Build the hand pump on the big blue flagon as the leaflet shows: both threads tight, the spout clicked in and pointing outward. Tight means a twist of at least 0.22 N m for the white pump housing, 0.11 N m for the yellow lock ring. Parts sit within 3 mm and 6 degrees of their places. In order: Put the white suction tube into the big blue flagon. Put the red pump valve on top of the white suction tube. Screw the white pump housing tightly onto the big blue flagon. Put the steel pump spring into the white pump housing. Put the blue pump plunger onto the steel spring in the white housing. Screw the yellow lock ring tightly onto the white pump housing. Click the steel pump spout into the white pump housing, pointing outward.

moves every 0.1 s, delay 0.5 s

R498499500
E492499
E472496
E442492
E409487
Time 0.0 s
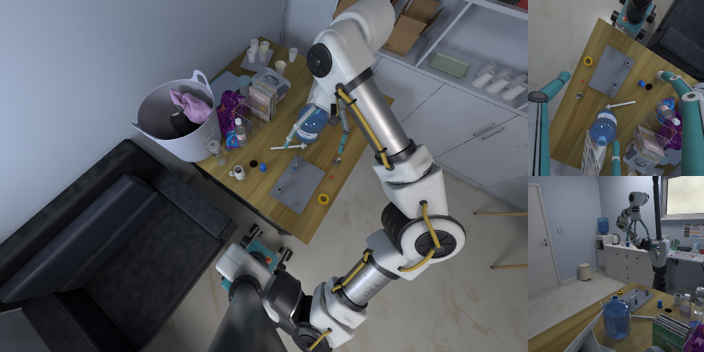C569 R542620331500600500419500559175t500404700i583548700m417548700e576589257 E536569

E380483
E359479
E347478
E344477
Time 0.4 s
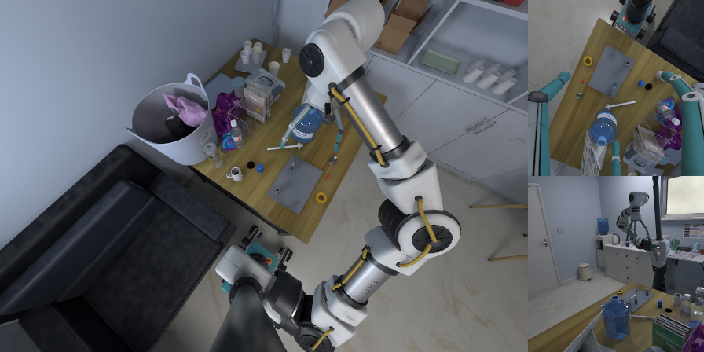C568 R532620334500600500414500551175t500404700i583548700m417548700e573589264 E531568

E352479
E369481
E396485
E429490
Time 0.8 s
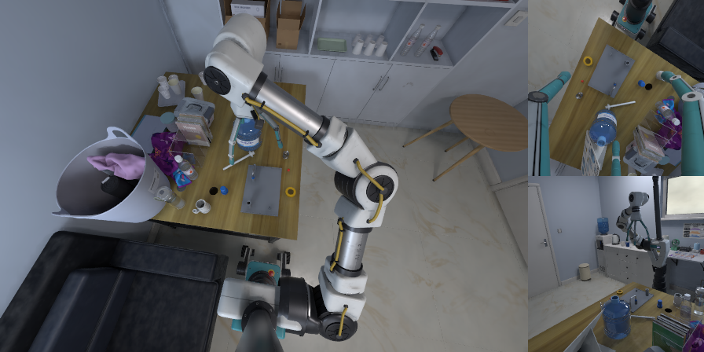C563 R475621333500600500400500497175t500404700i583548700m417548700e547590296 E499563

hold
hold
hold
hold
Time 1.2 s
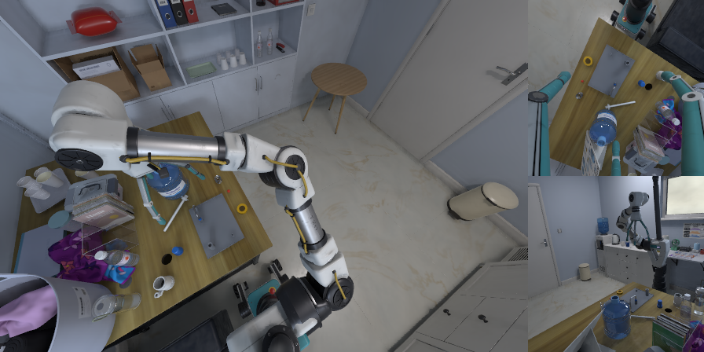C559 R424623299500600500419500442175t500404700i583548700m417548700e505592309 E465558

hold
hold
hold
B500499501
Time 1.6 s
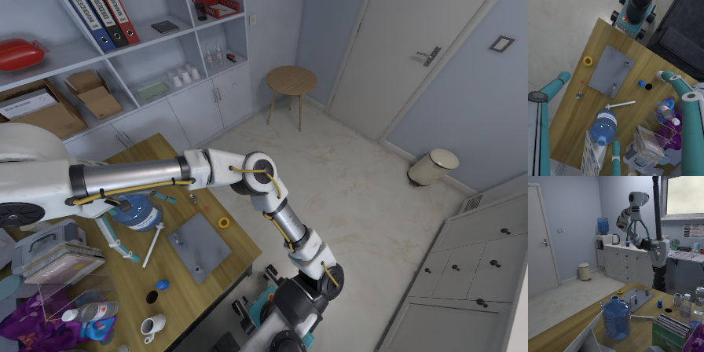C558 R416623288500600500427500432175t500404700i583548700m417548700e495592308 E457557

B499497505
B498494512
B497490519
B496486525
B495483531
B494480538
B493477544
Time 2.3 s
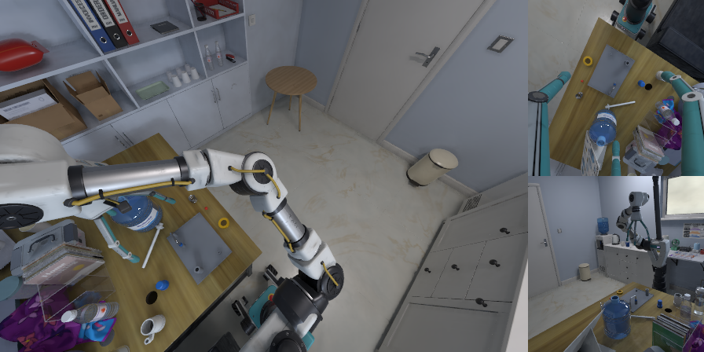C557 R416623288500600500427500432175t500404700i583548700m417548700e496592308 E457557

B493474549
B492471555
B491468560
B491466564
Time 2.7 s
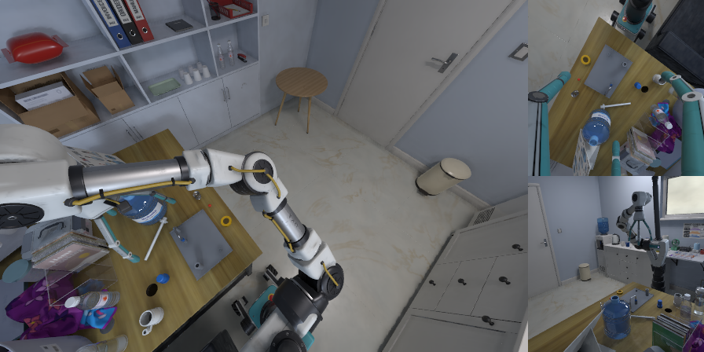C557 R416623288500600500427500432175t500404700i583548700m417548700e496592309 E457557

B491464568
B490461573
B490459576
B489458579
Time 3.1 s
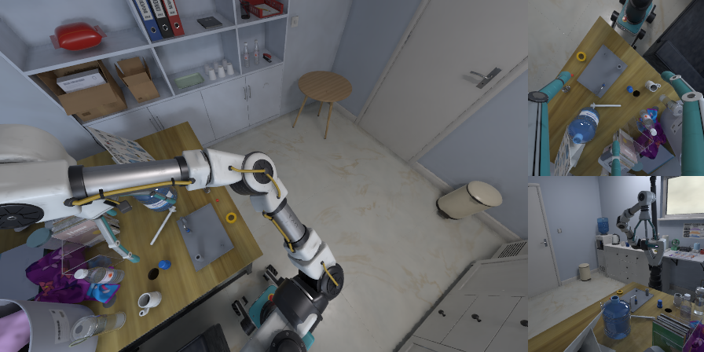C557 R416623288500600500427500432175t500404700i583548700m417548700e496592309 E457557

B489457581
B489456583
B489455584
B489454585
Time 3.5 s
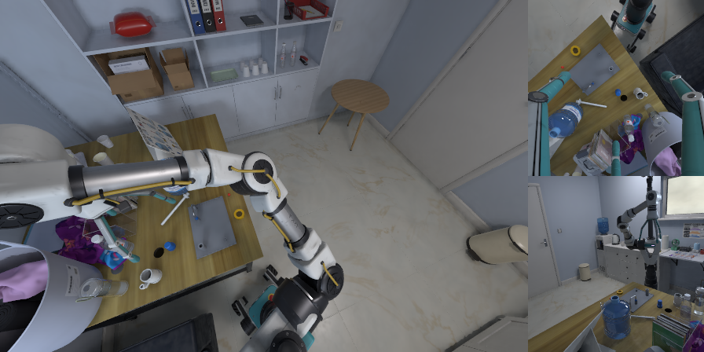C557 R416623288500600500427500432175t500404700i583548700m417548700e495592309 E457557

B489454585
B489454585
B489455585
B489456583
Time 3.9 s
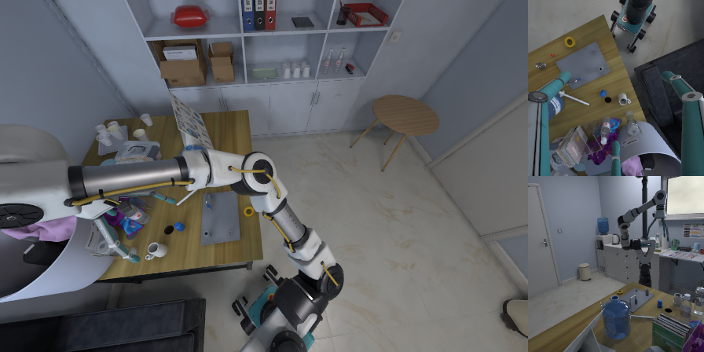C557 R416623288500600500427500432175t500404700i583548700m417548700e496592309 E457557

B489457581
B490458579
B490459576
B490461573
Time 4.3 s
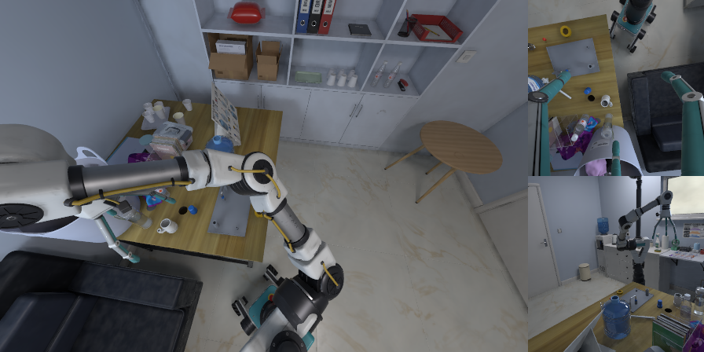C557 R416623288500600500427500432175t500404700i583548700m417548700e496592308 E457557

B490463569
B491465565
B492468560
B492471555
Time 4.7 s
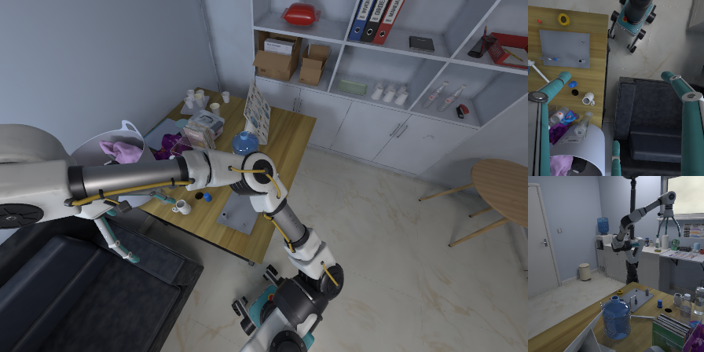C557 R416623288500600500427500432175t500404700i583548700m417548700e495592308 E457557

B492474550
R500499497 B493476545
B494479539
B495483532
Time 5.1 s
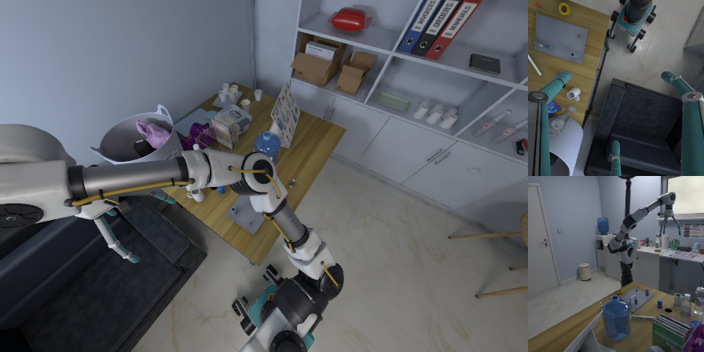C557 R416623288500600500427500432175t500404700i583548700m417548700e495592308 E457557

B496487526
B497490520
B498493513
B499496506
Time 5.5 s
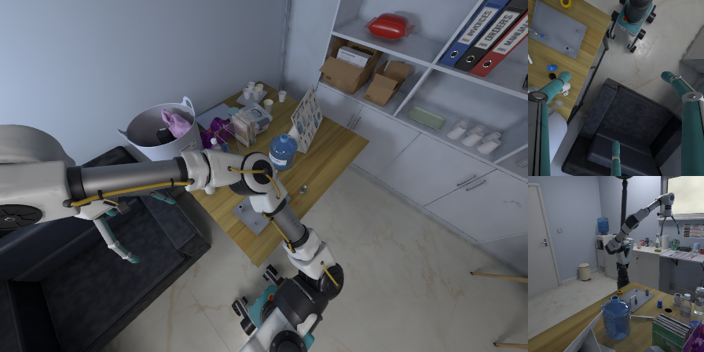C558 R416623288500600500427500432175t500404700i583548700m417548700e495592308 E457557

hold
hold
hold
R500498498
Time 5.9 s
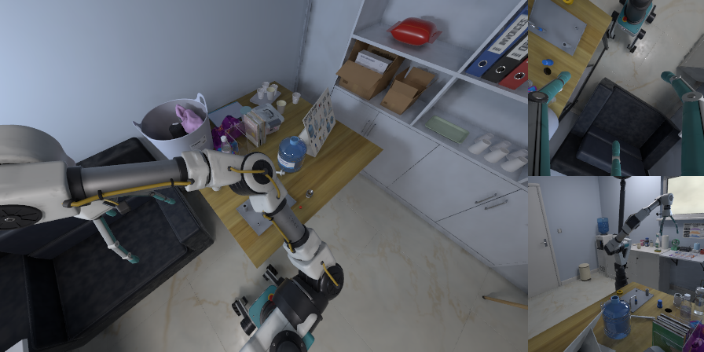C558 R416623288500600500427500432175t500404700i583548700m417548700e494592307 E457557

R501493498e501495499
R502485497e503488496
R503476496501500501500e504479492
R502470496e502477489
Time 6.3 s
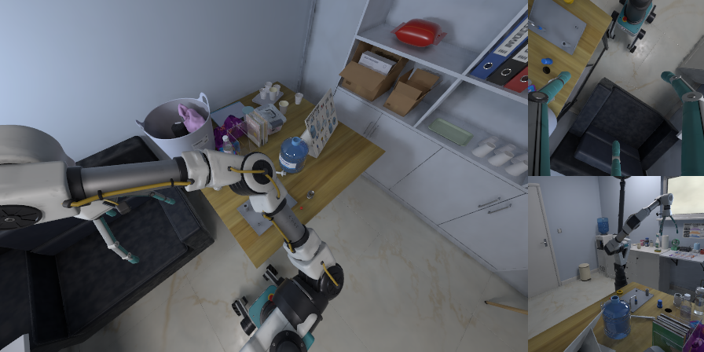C558 R416623288500600500427500432175t500404700i583548700m417548700e495592307 E457557

R501470497e500476488
R499473498e499478490
R499476498e500477491
R500476499e500477492
